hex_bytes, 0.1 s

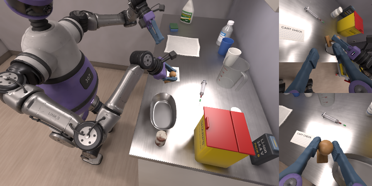R 157 485 515, 71 64 28, 6 35 -93, 24. L 95 391 669, 52 64 -57, 13 -72 -69, 35. Camera 639, 0 77 64, 100 0 0

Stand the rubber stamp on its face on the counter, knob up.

7907A48737B281572AFFA8017FC7F9800800800A71
